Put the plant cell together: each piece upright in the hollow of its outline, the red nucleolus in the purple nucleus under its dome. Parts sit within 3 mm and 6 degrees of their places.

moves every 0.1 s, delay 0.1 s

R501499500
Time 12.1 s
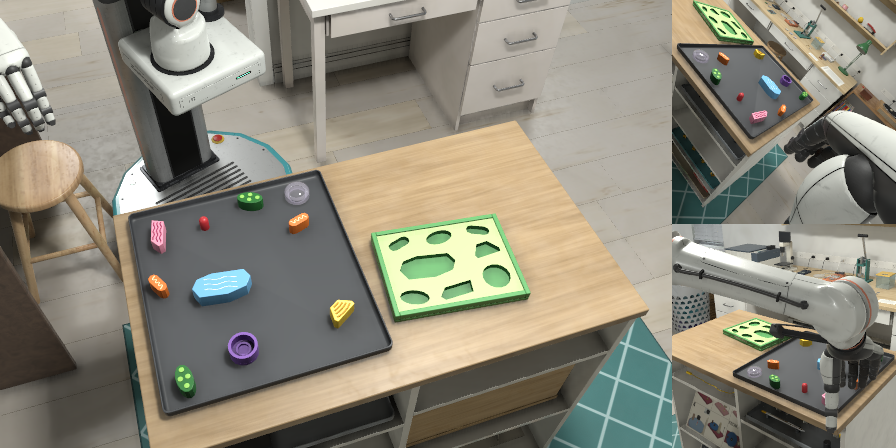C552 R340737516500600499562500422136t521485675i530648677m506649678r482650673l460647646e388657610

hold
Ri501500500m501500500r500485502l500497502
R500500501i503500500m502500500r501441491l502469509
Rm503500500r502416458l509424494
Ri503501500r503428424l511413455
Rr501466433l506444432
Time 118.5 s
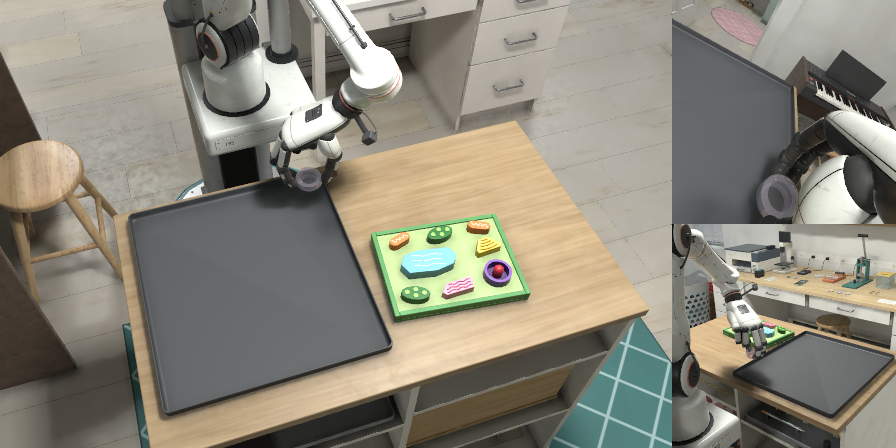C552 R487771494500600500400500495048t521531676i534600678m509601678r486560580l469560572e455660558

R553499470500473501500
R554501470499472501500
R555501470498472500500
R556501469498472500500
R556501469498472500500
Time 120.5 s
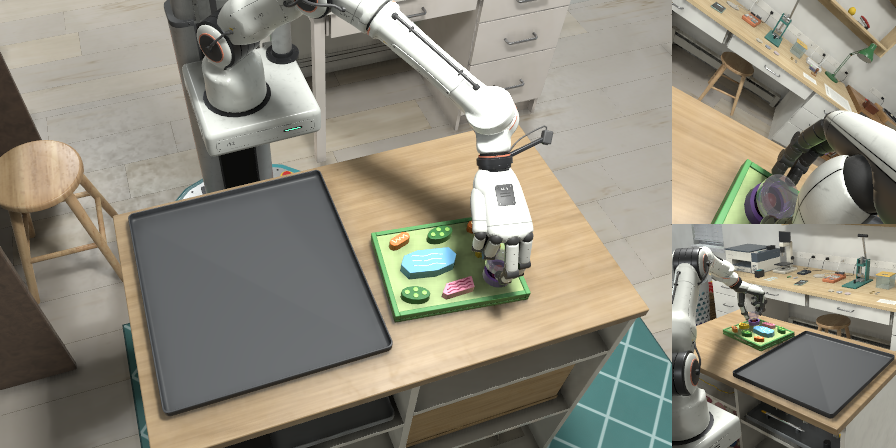C552 R582776444501600491516491402048t521531676i534600678m509601678r486561579l469560572e492688535

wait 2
R500501498
hold
R501502497
R501503496
R501505497
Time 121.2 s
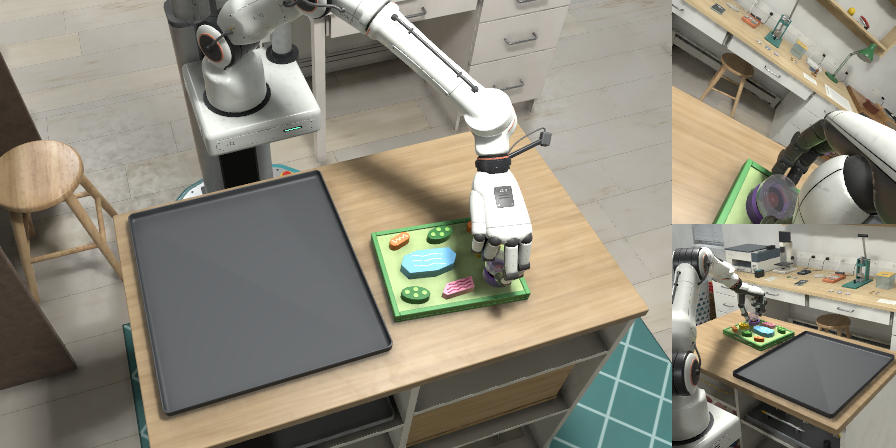C552 R582777444501600490516490402048t521531676i534600678m509601678r486561579l469560572e492688535

R501506499
R501507499
R501506499
R500504498
hold
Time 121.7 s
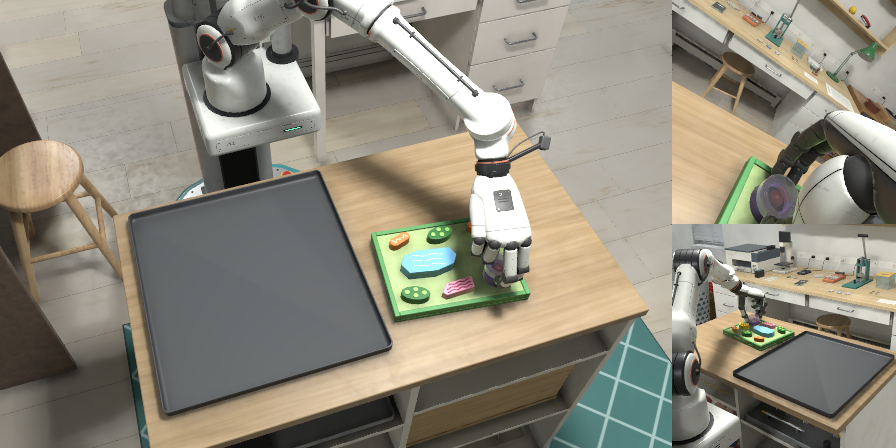C552 R582779444501600490516490402048t521531676i534600678m509601678r486561579l469560572e493689534

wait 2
Rt501506499i499496499m500498499
Rt500501500i500499500m500499500
Rt500499500i500501500m500501500
Rt500499500i500502500m500502500
Rt500498500i500502500m500502500
Rt500498500i500503500m500503500
Rt500497500i500503500m500503500
Rt500499500m500502500r500500501l500500501
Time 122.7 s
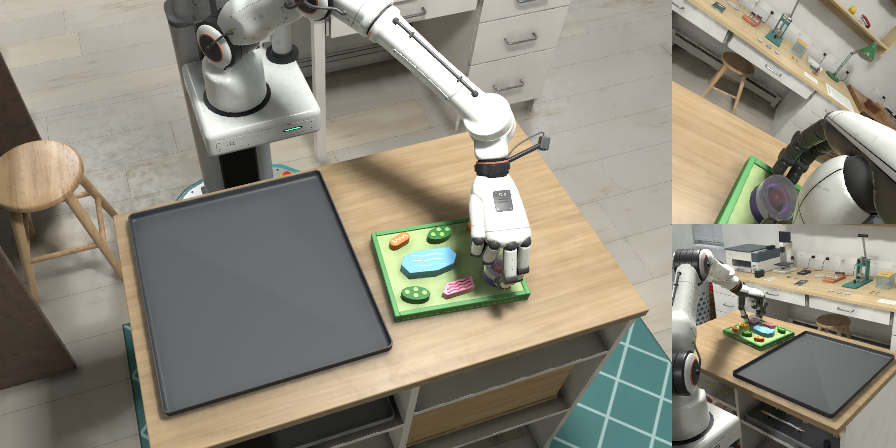C552 R582779444502600490516490402053t521528676i535602678m509604678r486561579l469560572e493689534

Ri500503500r500500504l501498505
Rt501500500i499502500r500498505l500498504
Ri499501500r500497509l501497508
Rr500499504l500499503
Rr500500503l502497505
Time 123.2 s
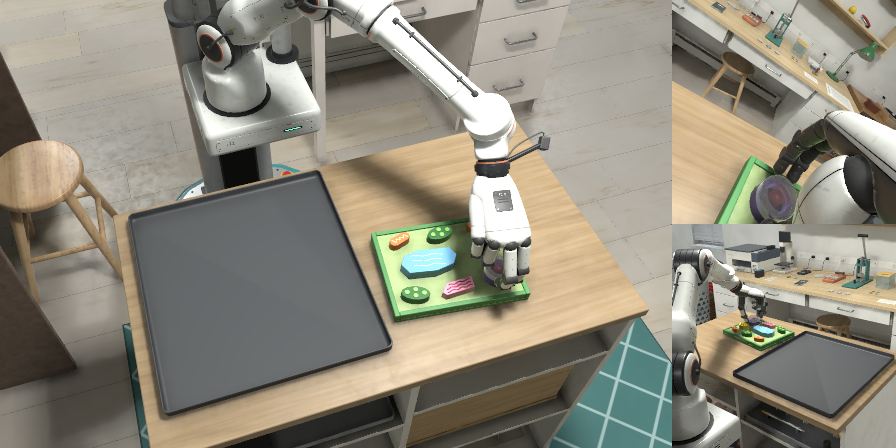C552 R582779444502600490516490402057t521527676i534606678m509606678r486558587l469557579e493689534

Rr500500503l501498504
hold
R501497498r500500503
R501488498r500500503l500501502
R499478500
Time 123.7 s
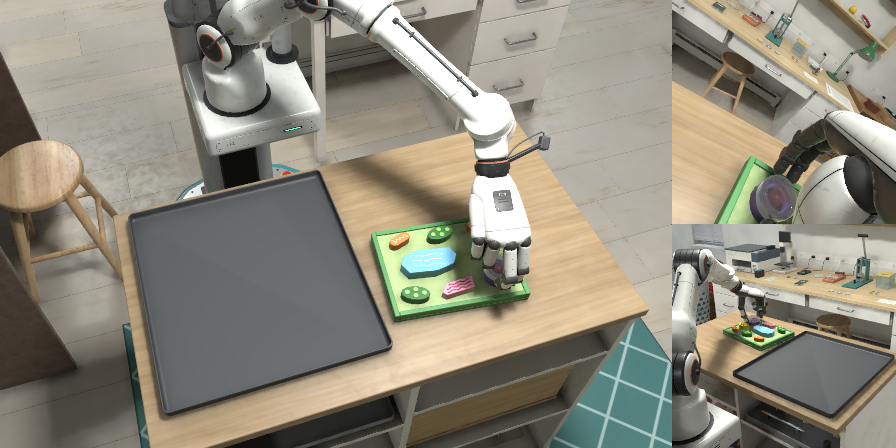C552 R582778444501600490516490402057t521527676i534606678m509606678r486558591l470554583e492688535

R493469506r500499502
R485463514
R474460525l501500500
R465462534
R459465539
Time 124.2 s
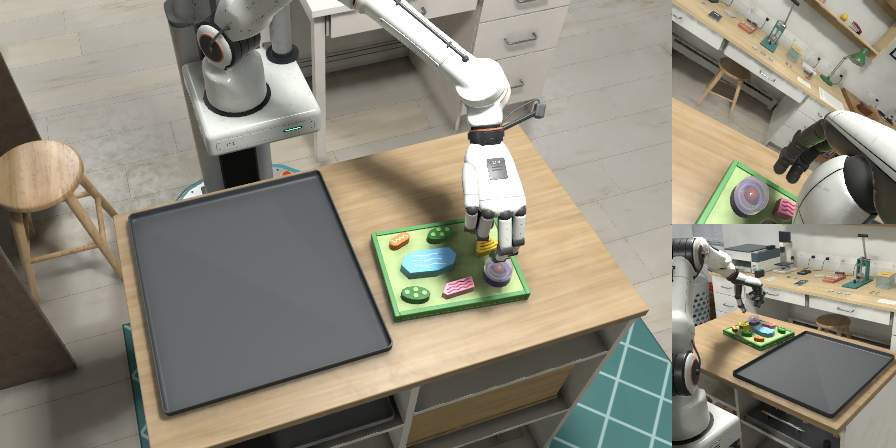C552 R574759453502599489515489402057t521527676i534606678m509606678r486557593l470555585e479672545

R460471538
R470481528
R482491516
R492498506
hold
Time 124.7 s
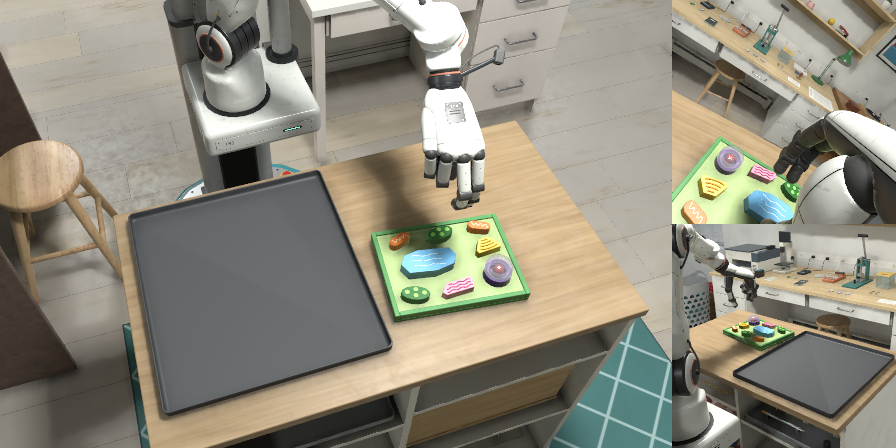C552 R558747468503599489516489402057t521527676i534606678m509606678r486557593l470555585e464662556

hold
hold
hold
hold
hold
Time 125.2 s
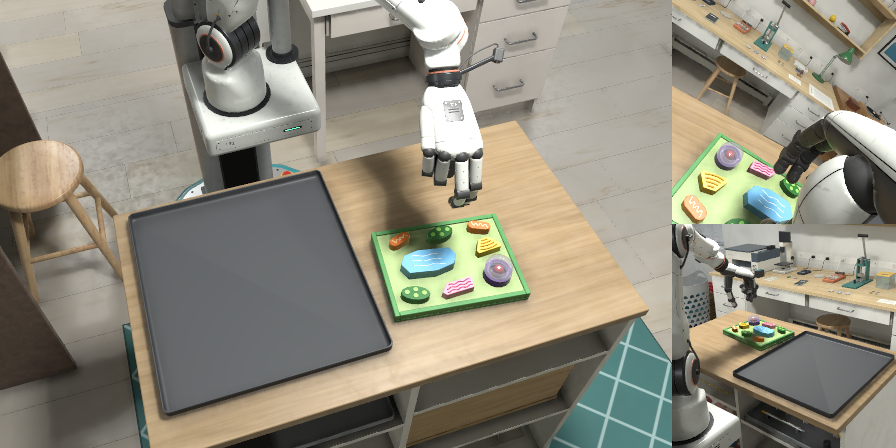C552 R557747468502600490515490402057t521527676i534606678m509606678r486557593l470555585e464662556

hold
hold
hold
hold
hold
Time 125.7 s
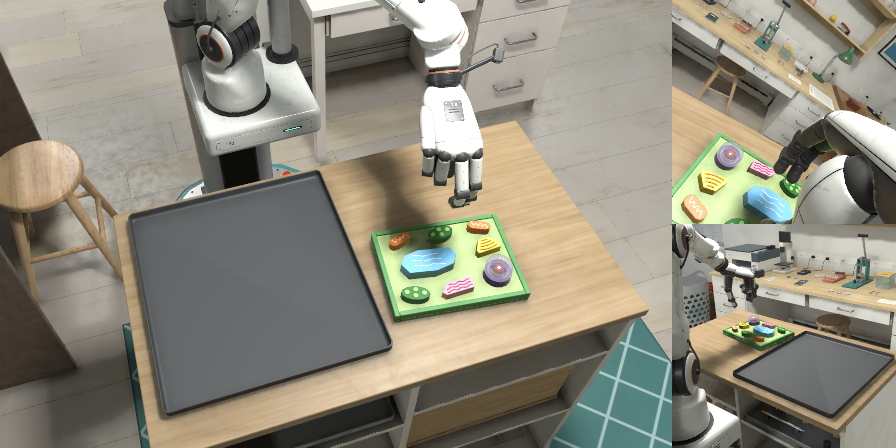C552 R557747468502600490516490402057t521527676i534606678m509606678r486557593l470555585e465662556

done
